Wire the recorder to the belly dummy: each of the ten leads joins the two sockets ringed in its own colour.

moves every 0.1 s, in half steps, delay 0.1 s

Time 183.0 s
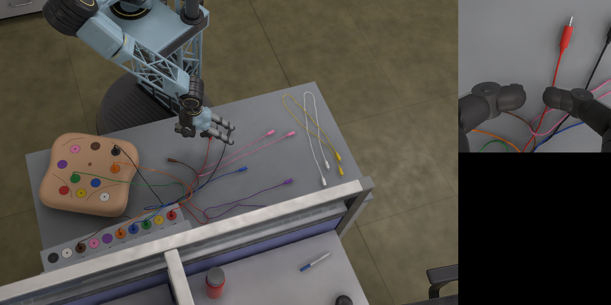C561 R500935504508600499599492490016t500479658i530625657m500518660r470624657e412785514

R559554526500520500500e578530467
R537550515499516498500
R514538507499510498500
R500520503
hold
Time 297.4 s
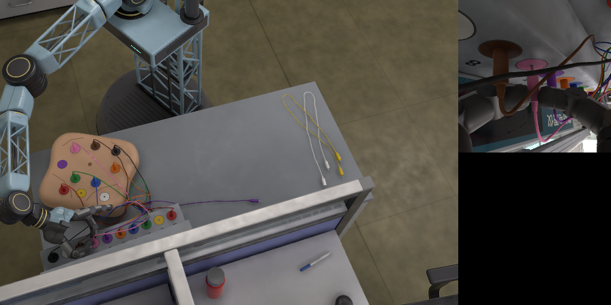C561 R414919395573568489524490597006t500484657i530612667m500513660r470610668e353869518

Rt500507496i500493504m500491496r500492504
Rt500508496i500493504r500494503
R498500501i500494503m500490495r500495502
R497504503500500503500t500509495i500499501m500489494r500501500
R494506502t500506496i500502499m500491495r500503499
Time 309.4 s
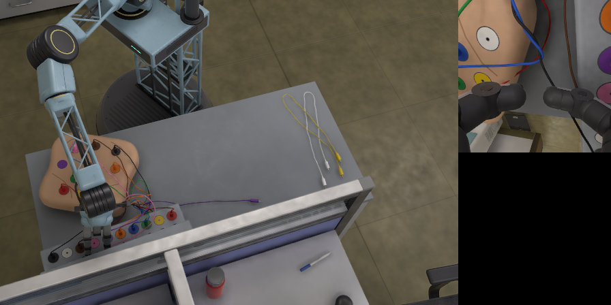C561 R413917417480595523512526404016t500479658i530624657m500519660r470625657e389816504

hold
Ri500501499
hold
Ri500499501
R497500500500498500500
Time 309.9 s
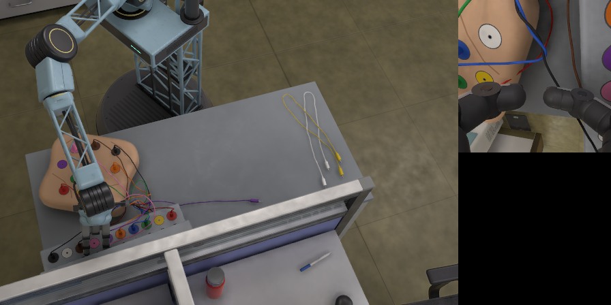C561 R413916417480595523512526404016t500479658i530626656m500519660r470625657e388816504

R489500499500490500500
R477500498500480500500
R466500498500472497500
R461500497500466497500
R457500493500462497500e471500512
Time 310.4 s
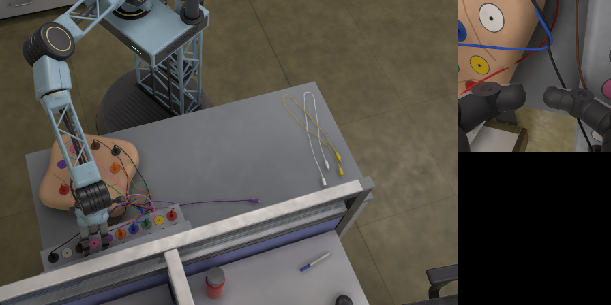C561 R407917416477595520530526408016t500479658i530625657m500519660r470625657e385814506

R460500490500460497500
R460502487502460499500
R461500486502462499500
R466500485502464499500
R470500486502468499500
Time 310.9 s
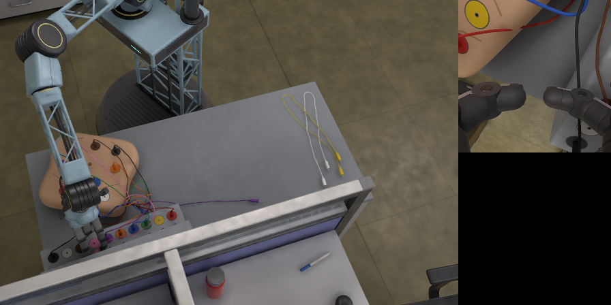C561 R397917413474596512560526424016t500479658i530625657m500519660r470625657e379815508

R480500496
R491498502499494498500
R497498505
R498500504500500500500
hold
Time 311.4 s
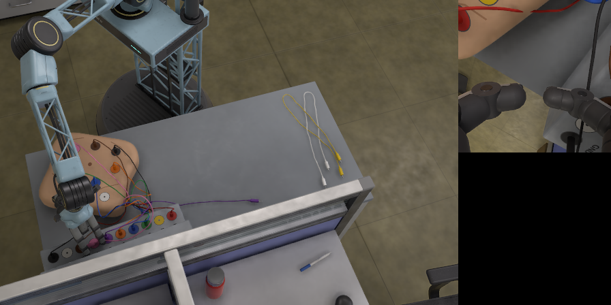C561 R394917412474596510566526429016t500479658i530625656m500519660r470625657e377814510

hold
hold
R507494496504504502500
R515490493507506505500
R522488486508506506500e537520476
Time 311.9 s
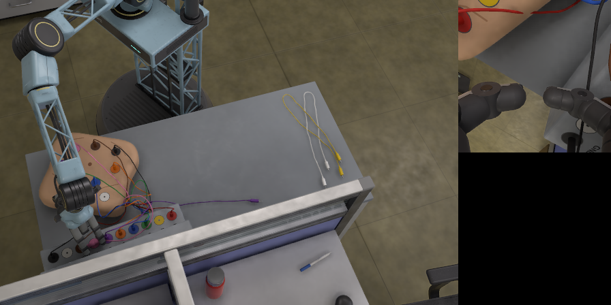C561 R395916412473595513564528429016t500479658i530625656m500519660r470625657e380815508

R521488485507502508500
R521488487507500508500
R525490492507500508500
R526492496507500505500
R521494497505500503500
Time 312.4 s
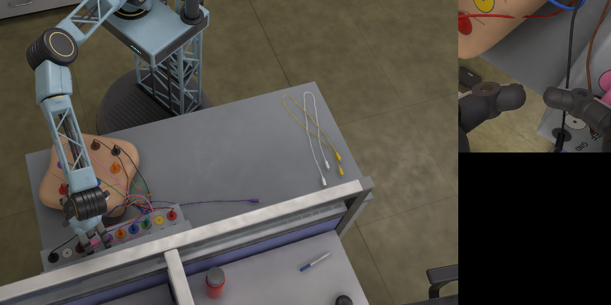C561 R401913409467593519561536430016t500479658i530625656m500519660r470625657e390819503

R511496501503500503500
hold
hold
hold
R498486501
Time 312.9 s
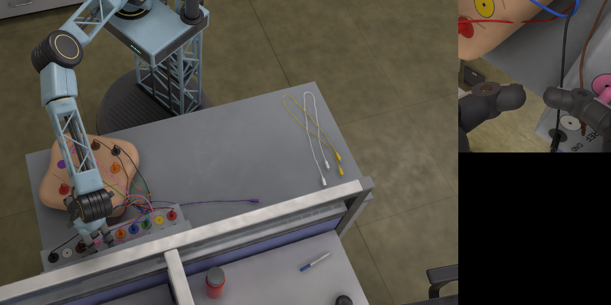C561 R403913409466592520561538430016t500479658i530625656m500519660r470625657e392819502

R498470504499498498500
R500460506496490495500
R502462506495482491500e467466526
R503464503491474487500
R503470500491468484500
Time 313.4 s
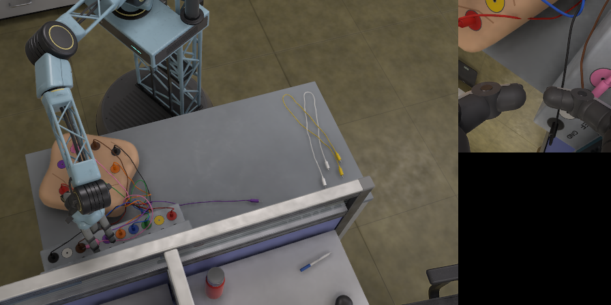C561 R403905410469594513571531437016t500479658i530625656m500519660r470625657e386812507

R505476496491464484500
R508484493493464482500
R506492492494464487500
R503494492494462490500t500498500m500502500e466498519
R505498490493460492500t500495500m500505500e468504515
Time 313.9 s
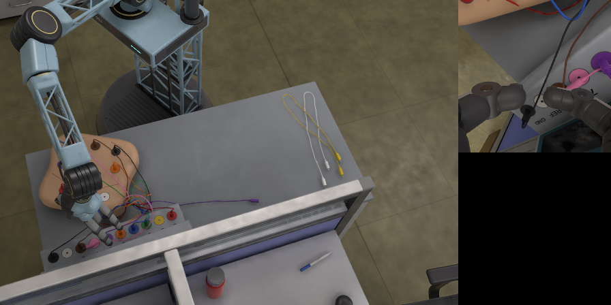C561 R405901408479598499590518462017t500479658i530625656m500519660r470625657e377807513

R506500489496460493500e472506514
R506500489496460493500m500503500e474508512
R506502489496462493500
R505504488496462493500
R505504488498462491500
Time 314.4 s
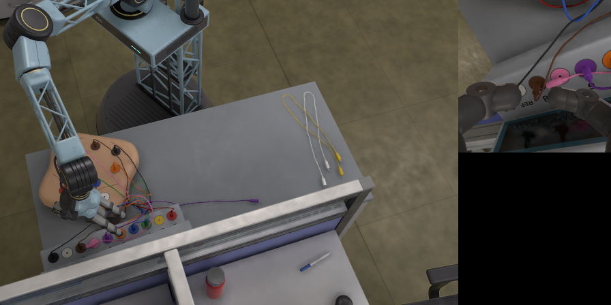C561 R407901405488599490599512495026t500475658i530625656m500523660r470625657e370809516

R508504488498460491500
R505504488498460491500e474528504
R505504488498460491500
R505506488499462490500
R507504486501462492500
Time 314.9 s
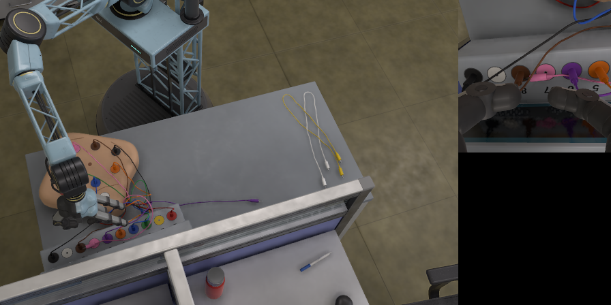C561 R409902401500599487595504530026t500474658i530625656m500523660r470625657e365816516

R506504489501460492500
R507502486501460492500
R505504488501462492500e495540488
R505504488502462493500
R505506488502460493500
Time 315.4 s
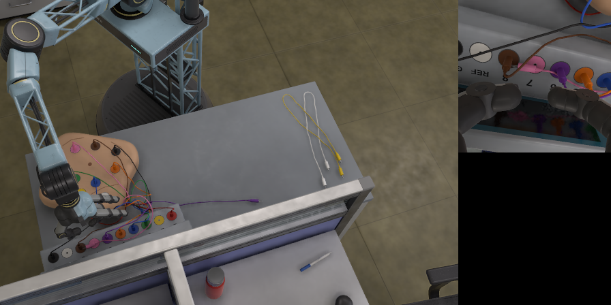C561 R411904398511599490579497561026t500474658i530625656m500523660r470625657e364825514

R505504488503460492500
R506506489505462493500
R506506489505462493500
R505508490503462495500
R504514489505466496500
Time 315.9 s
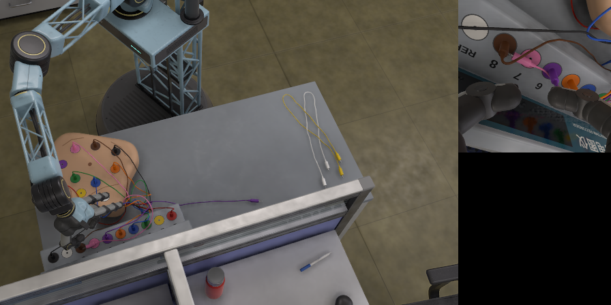C561 R412905395520598499553490584026t500474658i530625656m500523660r470625657e370832508

R505524488503474497500e533538471
R506540489502484499500
R502550493
R499548496500500500500
R500540497
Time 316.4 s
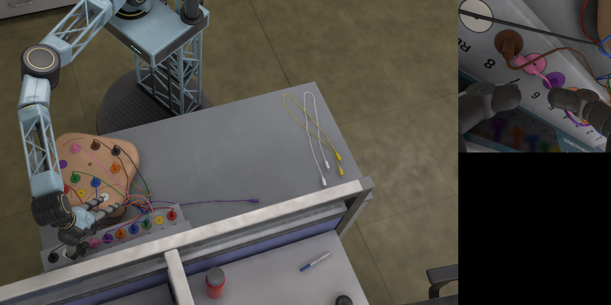C561 R413914393521598504541488590026t500474658i530625656m500523660r470625657e375840504

R499524498
R498508501
hold
hold
R499510498
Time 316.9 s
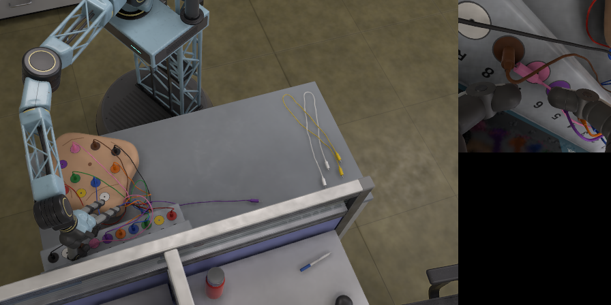C561 R413918393521598504542488590026t500474658i530625656m500523660r470625657e375842504

R499520498
R497528500
R497530500
R497526500
R500520500
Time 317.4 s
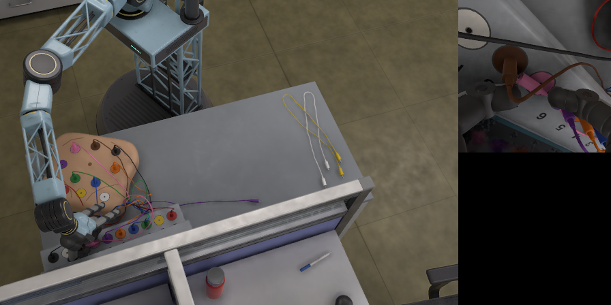C561 R413924393521598504542488590026t500474658i530625656m500523660r470625657e375845503

R500512500
hold
hold
Rt500501501m500498500
Rm500495500
Rm500495500
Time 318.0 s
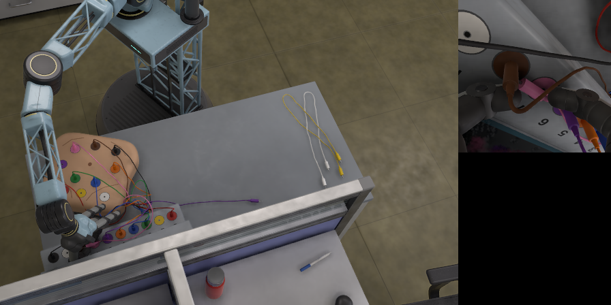C561 R413925393521598503542488590024t500475657i530625656m500523660r470625657e375846503

Rm500495500
Rt500501500m500499499
Rt500503499i500496503m500496497r500498502
Rt500505498i500493506m500493496r500493506
Ri500493506m500493496r500491507
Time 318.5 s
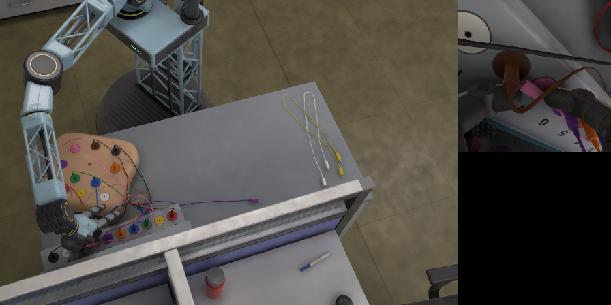C561 R413925393521598503542488590019t500477657i530623658m500519659r470624658e375846503

Rt500505499i500492506m500492497r500492507
Rt500504499i500492506m500495498r500492506
R501498502501500502500i500492506m500496499r500492506
R504500502502502506500t500503500i500492505m500498500r500492505
R507500502505504509500t500501501i500492505m500500502r500492505
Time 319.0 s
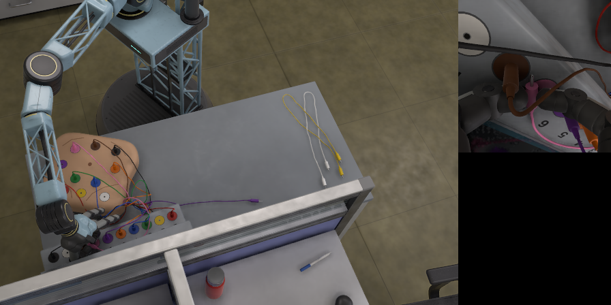C561 R413926393520598504542488590007t500481656i530611667m500511657r470611668e376845503

R508500503507504515500i500492505r500496503e529498488
R511502504509504516500t500501500i500493504m500498500r500496502
R511502504509504516500i500496502r500499500
R510502505507504515500t500502500i500499500m500497499r500503498
Ri500503498r500501499
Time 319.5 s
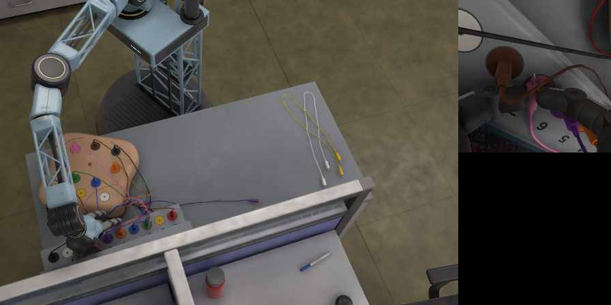C561 R414926394508599509547488588006t500482656i530601673m500512658r470604672e384844499

R503502503503502503500i500505497r500501499
Ri500505497r500501499
R500502500i500504498
R500502500500498500500i500504498r500503498
R498502507498492501500i500504498r500503498
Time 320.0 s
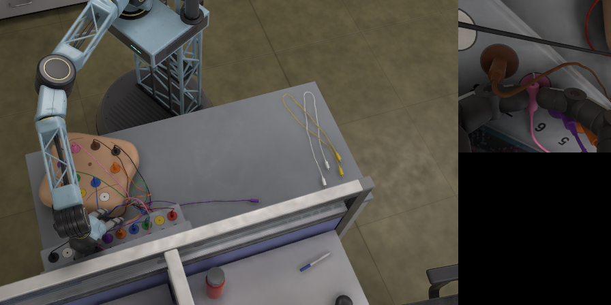C561 R415926394506599511548488587006t500482656i530607670m500511658r470607670e385844499

R497502515496486501500i500504498r500504497
R496502520494484502500i500503498m500497499r500504498
R496502520496484501500t500501500i500501499r500502499
R499502511498490501500i500499500m500499500r500499501
R501502507t500499500i500498501m500501500r500497502
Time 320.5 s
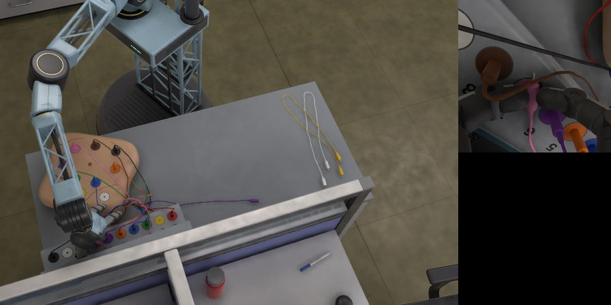C561 R414926397503600508539491592006t500483656i530612667m500511658r470612667e380841501

Ri500499501
Rt500498500m500501500r500498501
Rm500502500
Rt500497500m500502500
Rm500502500
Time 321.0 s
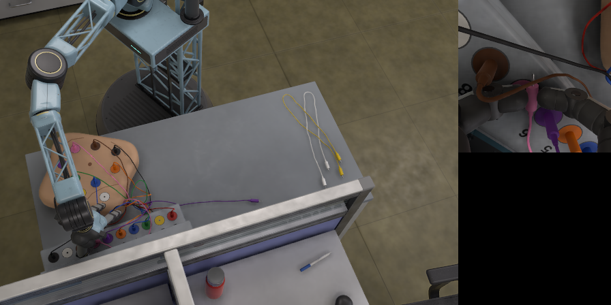C561 R414926398503600508537491592009t500481656i530610668m500513658r470609669e379841502

hold
Rt500499501i500503498m500502501r500504497
Rt500500501m500502500
R503498497
R509498495
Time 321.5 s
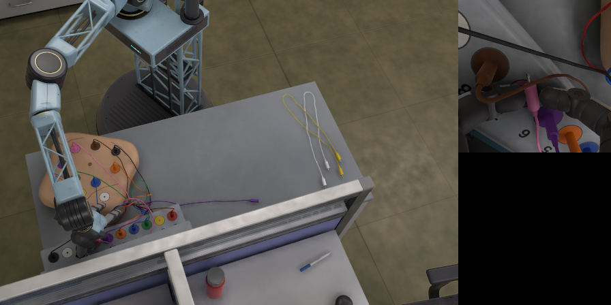C561 R414926398503600508537491592013t500479656i530612667m500515659r470611667e379841502

R515500495i500502498r500502499
R515500495t500501501i500507495m500501501r500507495
Ri500507494r500507495
R503502497m500501501
R500502500
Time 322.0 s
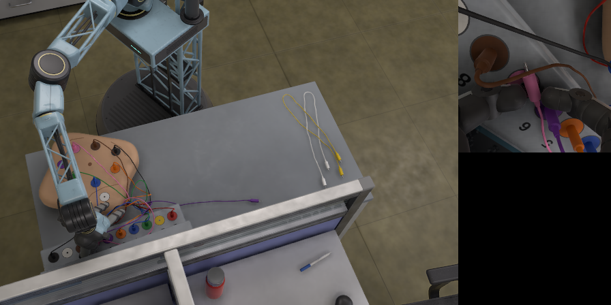C561 R417926397503600508537491592014t500480657i530619662m500517659r470619662e382841501

Rt500503501i500507494m500498501r500506495
Rt500504501m500496501
Rt500504501
Rt500499500m500499499r500501499
Rt500501499i500501499m500495497r500498502
